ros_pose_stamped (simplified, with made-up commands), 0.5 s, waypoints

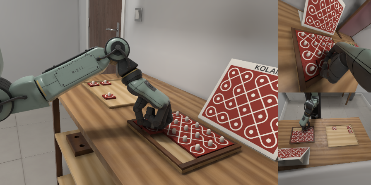R 472 -220 23, -4 -4 -100, 50 -87 1, 0, tips 22 43 127, 24 69 130, 8 54 76, -13 51 67. Base. Camera 13 -619 340, 66 68 -31, 73 -68 7
pose: {position: {x: 0.4722, y: -0.2195, z: 0.0234}, orientation: {x: 0.966, y: 0.258, z: -0.024, w: 0.013}}
gripper: {position: 0.0000}
thumb: {thumb_x: 0.0220, thumb_y: 0.0428, thumb_z: 0.1275}
index: {index_x: 0.0244, index_y: 0.0689, index_z: 0.1299}
middle: {middle_x: 0.0081, middle_y: 0.0542, middle_z: 0.0761}
ring: {ring_x: -0.0134, ring_y: 0.0506, ring_z: 0.0674}
base: {forward: 0.0000, left: 0.0000, turn_left: 0.000}

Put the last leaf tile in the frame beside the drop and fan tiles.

pose: {position: {x: 0.4738, y: -0.2165, z: 0.0178}, orientation: {x: 0.966, y: 0.257, z: -0.002, w: 0.022}}
thumb: {thumb_x: 0.0227, thumb_y: 0.0472, thumb_z: 0.1257}
index: {index_x: 0.0258, index_y: 0.0648, index_z: 0.1279}
middle: {middle_x: 0.0081, middle_y: 0.0543, middle_z: 0.0761}
ring: {ring_x: -0.0134, ring_y: 0.0506, ring_z: 0.0673}
